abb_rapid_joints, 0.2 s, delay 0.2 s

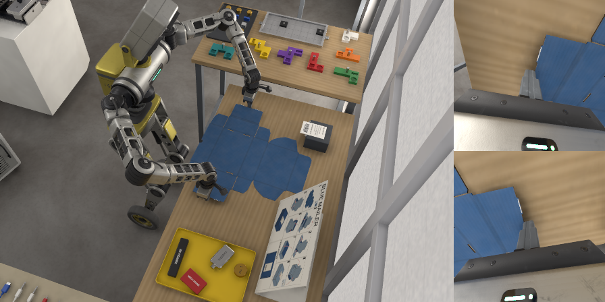R joints 90 47 -121 95 -93 59 -131, 441 -260 29, -1 -1 -100, 0 -100 1, 0. L joints 91 53 -123 94 -93 58 -138, 437 310 30, 0 2 -100, 1 -100 -2, 0. Torso joints 447. Base. Camera 783 -1021 1579, -19 54 -82, 93 36 3
T_ROB_R: MoveAbsJ [89.7,47.1,-121.4,94.8,-93.5,59.3,-131.4], vmax, fine, tool0;
T_ROB_R: g_MoveTo 0.0;
T_ROB_L: MoveAbsJ [91.1,53.3,-123.4,94.1,-92.7,58.3,-137.7], vmax, fine, tool0;
T_ROB_L: g_MoveTo 0.0;
Set_torso [447.1];
Set_base [0.0,0.0,0.0];

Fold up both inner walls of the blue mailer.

T_ROB_R: MoveAbsJ [92.7,45.2,-119.2,97.9,-91.7,62.8,-127.9], vmax, fine, tool0;
T_ROB_L: MoveAbsJ [94.3,52.0,-121.4,98.1,-91.5,62.1,-133.7], vmax, fine, tool0;
